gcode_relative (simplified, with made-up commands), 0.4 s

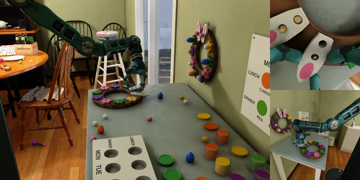R 583 -67 33, -1 6 -100, 12 99 6, 43, tips 0 -31 136, 25 15 136, -25 15 136. Base. Camera -44 -1158 521, 45 81 -37, 87 -50 -2

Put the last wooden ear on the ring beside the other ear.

G91 G1 X-0.3 Y0.4 Z-4.7 A0.0 B0.0 C0.0 S39.0
